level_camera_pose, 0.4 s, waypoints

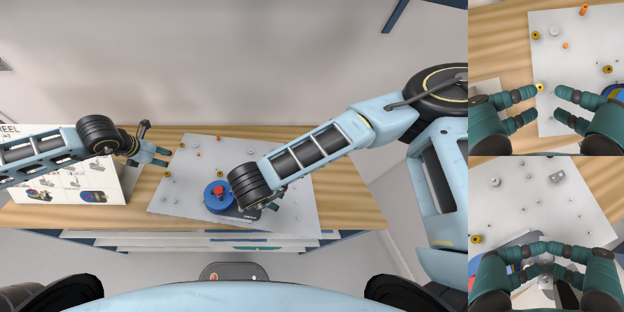R 90 452 215, 28 89 36, 82 -2 -57, 0, tips 19 -6 109, 19 7 108, -19 13 109, -19 -14 109. L -263 437 335, 11 90 41, 97 0 -26, 21, tips 19 18 109, 19 -18 109, -19 -19 109, -19 19 109. Base. Head 0 52. Camera 581, 0 78 62, 100 0 0
R522613304528589536582498443000t500500500i500500500m500500500r500500500 L434609334511590541597500474021t500500500i500500500m500500500r500500500 B500500500 E500500

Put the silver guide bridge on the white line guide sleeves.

R508622310509589544599498485000t500501500i500498498m500497498r500503498 Li500500499
